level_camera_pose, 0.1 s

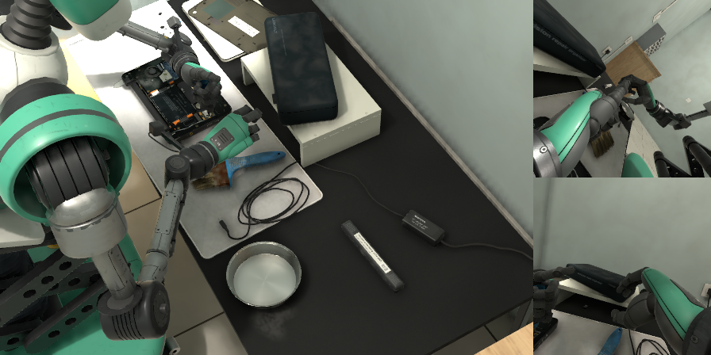R -126 1266 1111, 27 67 69, 73 -61 30, 32, tips 15 23 125, 24 70 125, 6 70 125, -10 40 66, -21 39 59. L -235 1281 1183, -22 -4 -97, -98 2 22, 0, tips 67 -95 80, 23 -42 60, 5 -41 60, -12 -35 48, -29 -44 57. Camera 1412, -5 79 61, 100 6 0
R469816528527567569573439530032t500500500i500500500m500500500r500500500l500500500 L441820546478496403402502522000t500500500i500500500m500500500r500500500l500500500

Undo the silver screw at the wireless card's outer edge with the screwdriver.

R469817528527567569573439531032t500500499 L441821546475495403403502525000t498499500i500498496m500497496r500497499l500499500
